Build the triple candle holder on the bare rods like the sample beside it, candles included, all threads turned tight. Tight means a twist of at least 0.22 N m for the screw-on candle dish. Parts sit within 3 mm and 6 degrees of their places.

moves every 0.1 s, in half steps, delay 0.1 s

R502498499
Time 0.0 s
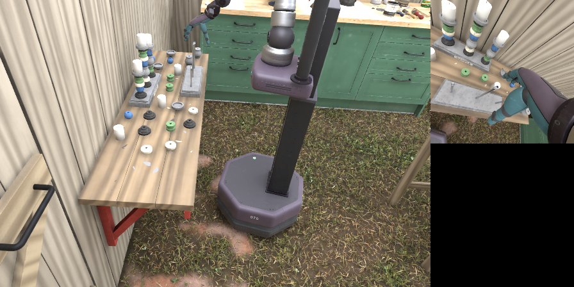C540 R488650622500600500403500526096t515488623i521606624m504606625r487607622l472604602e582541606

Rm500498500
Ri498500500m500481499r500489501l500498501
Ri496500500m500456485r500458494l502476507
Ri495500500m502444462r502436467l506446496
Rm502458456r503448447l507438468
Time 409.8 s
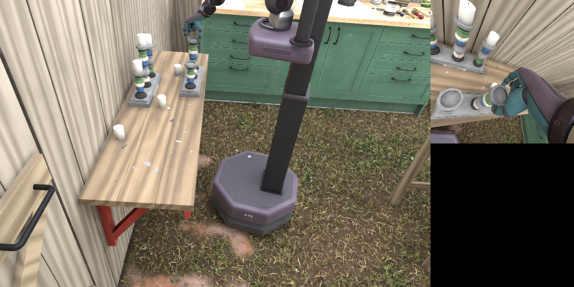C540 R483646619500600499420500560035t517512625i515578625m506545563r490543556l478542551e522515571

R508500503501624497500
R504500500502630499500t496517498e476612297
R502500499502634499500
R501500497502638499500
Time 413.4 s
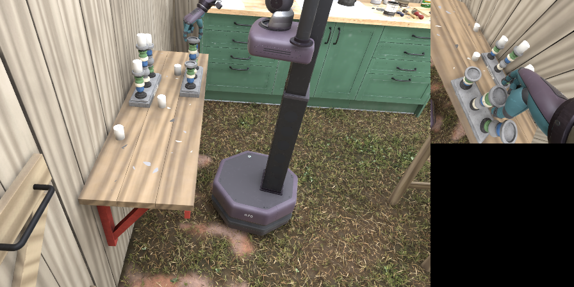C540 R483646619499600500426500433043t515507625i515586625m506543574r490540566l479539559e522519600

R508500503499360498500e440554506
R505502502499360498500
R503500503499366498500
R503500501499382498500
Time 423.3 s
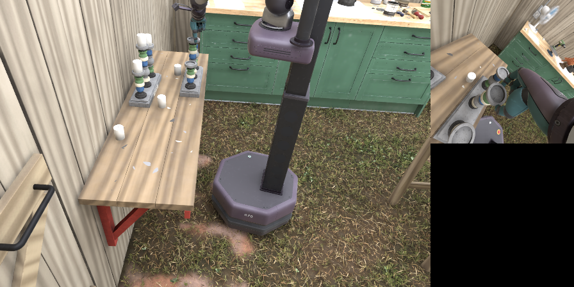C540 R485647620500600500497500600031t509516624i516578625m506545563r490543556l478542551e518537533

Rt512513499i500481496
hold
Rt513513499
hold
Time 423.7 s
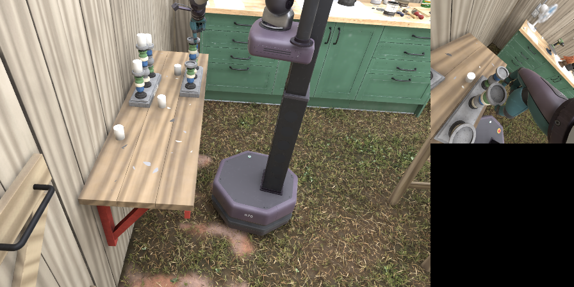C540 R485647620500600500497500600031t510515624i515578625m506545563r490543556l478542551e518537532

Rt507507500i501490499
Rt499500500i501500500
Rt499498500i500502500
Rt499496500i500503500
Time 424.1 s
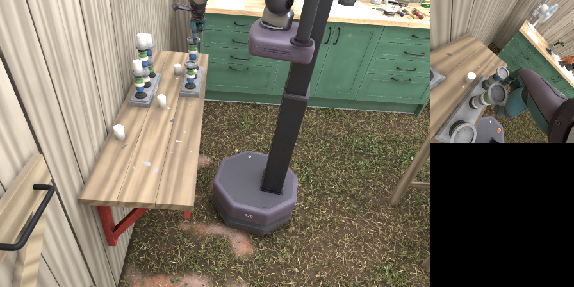C540 R485647619500600500497500600033t510514624i515581625m506545563r490543556l478542551e518537532

Rt502490500i500508500m500499503r500499502l500499501
Rt504490500i501510500m500500506r500496504l501498505
Rt504493500i500507500m500500506r500499505l500499503
Rt503497500i500502500m500500506r500499503l501498505
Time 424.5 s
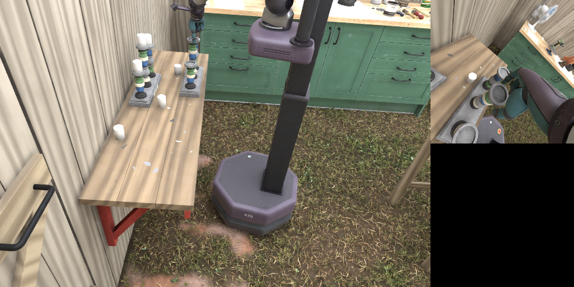C540 R484647619500600500497500600047t512505624i515590625m506544567r490541559l478540554e518537532

R502490506t502500500i500499500m500499505r500501504l501499504
R504472511500498500500m500499504
R506458526500492500500r500501503
R507454547500484500500r500500502l500500502
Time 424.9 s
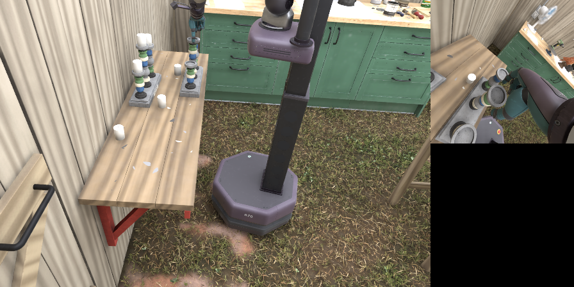C540 R484643621500600500495500600048t514504624i515590625m506543573r490541564l479539558e519534533

R509462569500478500500m500500501
R513476589500476500500r500499501
R514494593500474500500r500499501
R512510587500476500500
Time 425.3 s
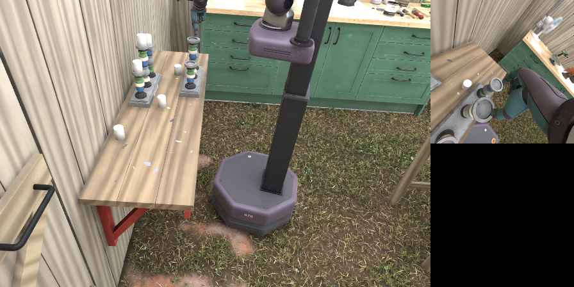C540 R485638632500600500484500599048t515504624i515590625m506543574r490541565l479539560e519527544

R508530572500474500500
R500548556500474500500
R496558540501476502500
R495558526501482502500
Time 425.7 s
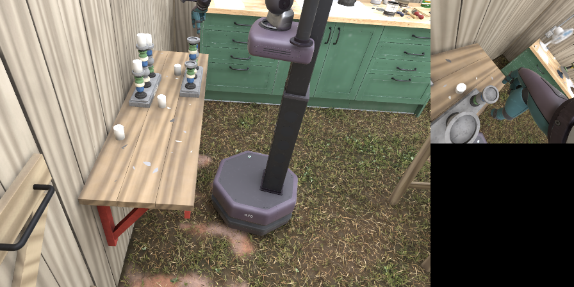C540 R486644644501600500469500595048t515504624i515590625m506543574r490540566l479539560e515522566

R498544511
R501526504
hold
hold
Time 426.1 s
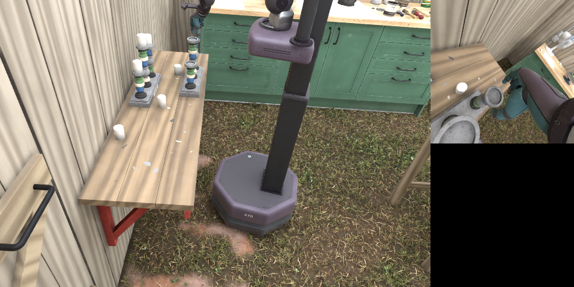C540 R485652646500600500463500593048t515504624i515590625m506543574r490540566l479539560e510525576

hold
hold
R499510498
R497522497t500506500i500495500
R497530497
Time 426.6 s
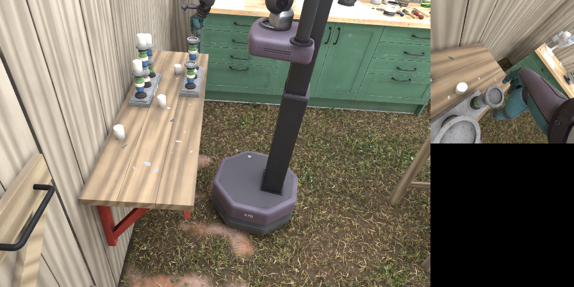C540 R485653646500600500463500593046t515505624i515589625m506543574r490540566l479539560e509527576

R500530500t500506500i500495500
R501520502t500505500i500495500
Rt500505500i500495500
Ri500495500
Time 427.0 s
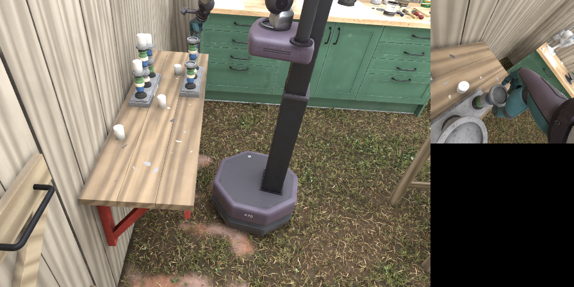C540 R484657646500600500463500593036t515511624i515582625m506543574r490540566l479539560e506530577

Rt500499500i500495500
Rt501500500i500499500
Rt501507500i501493500m500500499r500500499l500500499
Rt501515499i501487499m500500497r500500497l501500497
Rt501519498i501483498
Rm500500497r500500497
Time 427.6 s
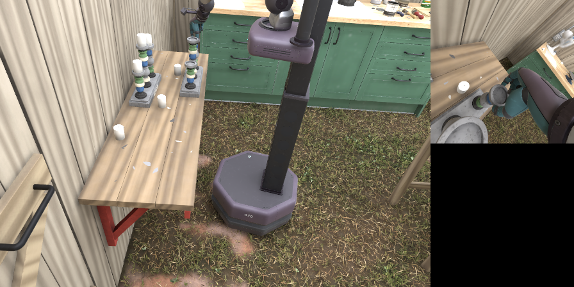C540 R484657646500600500463500593034t515512624i515579626m506543572r490540564l479539558e506530577

R503500501500506500500t501520497i502482497m500500497r500500497l501500497
R505500502499538498500m500500497
R505500502499576498500m500500497r500500497
R504500500500604500500t502519497m500500497r500501497l500500498e452624341
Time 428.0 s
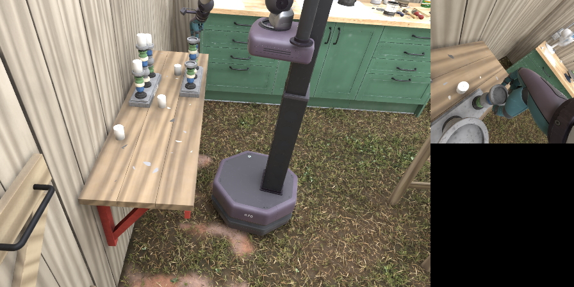C540 R484657646500600500468500595033t514513624i516578626m506543569r490540561l479539555e505531574

R499498498501608502500
R497498497503580501500t509519498m500500497r500501498l500500498
Rt513518498m500500497r499501498l500501498
hold
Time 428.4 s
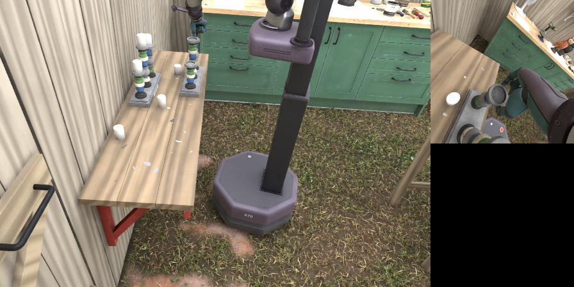C540 R485657646501600500528500596031t505515623i517578626m506543565r491541558l479539553e498552550

Rt518518498i500483497m500501498r499501499
hold
R496500501499502503500t519518498i499483497m500502499r500502499l500501499
hold
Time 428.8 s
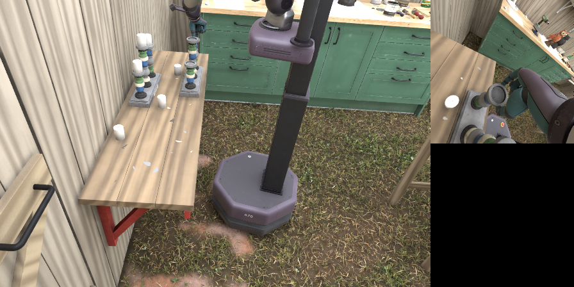C540 R485657646501600500530499595032t507515623i516578625m506544563r490542556l479540552e498553550

R494500502
Rt511518498i501488498
Rt507514499i501491499
Rt503505500i501497500
